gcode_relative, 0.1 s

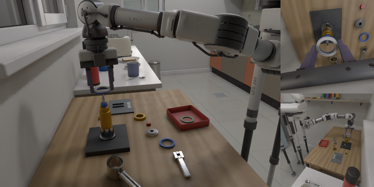R 846 -180 199, 0 0 -100, -98 18 0, 51. Base. Camera 1010 450 413, -40 -85 -35, -89 44 -5

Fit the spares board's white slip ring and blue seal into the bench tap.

G91 G1 X0.0 Y0.0 Z-16.9 A0.0 B0.0 C0.0 S41.6
